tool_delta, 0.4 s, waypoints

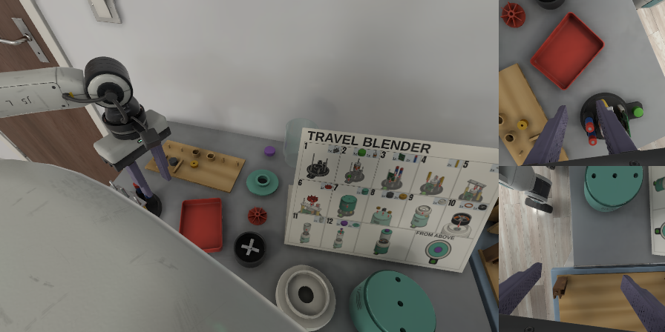R 435 395 -22, 0 100 0, 43 0 90, 128. L -220 455 342, -1 100 0, -57 0 -82, 46. Base. Head 36 49. Camera 1359, 0 75 66, 100 0 0

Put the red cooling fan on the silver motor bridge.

R500500500 L593440541501501509511 B500500500
